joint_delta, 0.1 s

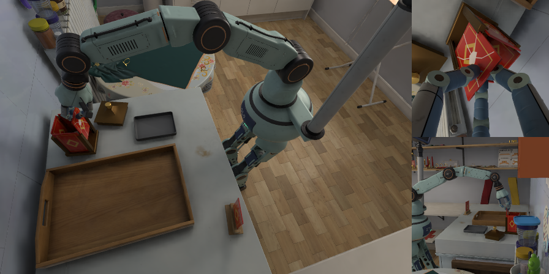R joints -1 53 44 -4 57 10, 766 -2 185, 37 -5 -93, 92 -12 38, 0, tips 0 -9 146, 5 5 147, -6 5 146. Torso joints 313. Base. Camera 509 526 775, -21 -49 -85, -96 28 7

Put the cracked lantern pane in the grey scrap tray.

R500494458501548497510t500517491i481487485m518487486 B500500500
